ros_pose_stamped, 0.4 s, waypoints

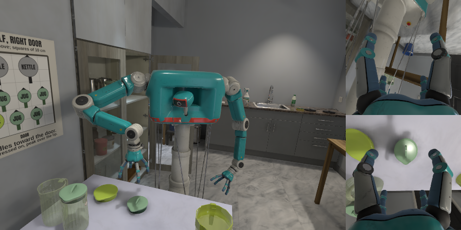R 290 -280 966, 0 0 -100, 93 36 0, 126, tips 0 -70 123, 70 0 123, 0 70 123, -69 0 123. L 22 281 685, 24 -68 -69, 18 73 -66, 126, tips 0 73 123, 73 0 123, 0 -73 123, -73 0 123. Base. Camera 1143 -203 1476, -96 12 -24, 11 99 4
right_pose: {position: {x: 0.2900, y: -0.2798, z: 0.9661}, orientation: {x: 0.567, y: 0.824, z: 0.000, w: 0.003}}
right_gripper: {position: 0.1258}
right_thumb: {thumb_x: 0.0000, thumb_y: -0.0697, thumb_z: 0.1231}
right_index: {index_x: 0.0698, index_y: 0.0000, index_z: 0.1234}
right_middle: {middle_x: 0.0000, middle_y: 0.0695, middle_z: 0.1234}
right_ring: {ring_x: -0.0694, ring_y: 0.0000, ring_z: 0.1234}
left_pose: {position: {x: 0.0223, y: 0.2812, z: 0.6851}, orientation: {x: 0.039, y: 0.919, z: -0.364, w: 0.148}}
left_gripper: {position: 0.1261}
left_thumb: {thumb_x: 0.0000, thumb_y: 0.0727, thumb_z: 0.1231}
left_index: {index_x: 0.0728, index_y: 0.0000, index_z: 0.1231}
left_middle: {middle_x: 0.0000, middle_y: -0.0728, middle_z: 0.1231}
left_ring: {ring_x: -0.0727, ring_y: 0.0000, ring_z: 0.1231}
base: {forward: 0.0000, left: 0.0000, turn_left: 0.000}

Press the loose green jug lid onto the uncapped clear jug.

right_pose: {position: {x: 0.2887, y: -0.2804, z: 0.8585}, orientation: {x: 0.566, y: 0.824, z: 0.000, w: 0.003}}
right_gripper: {position: 0.1261}
right_index: {index_x: 0.0688, index_y: 0.0000, index_z: 0.1234}
right_middle: {middle_x: 0.0000, middle_y: 0.0694, middle_z: 0.1235}
left_pose: {position: {x: 0.0226, y: 0.2813, z: 0.6851}, orientation: {x: 0.039, y: 0.919, z: -0.364, w: 0.148}}
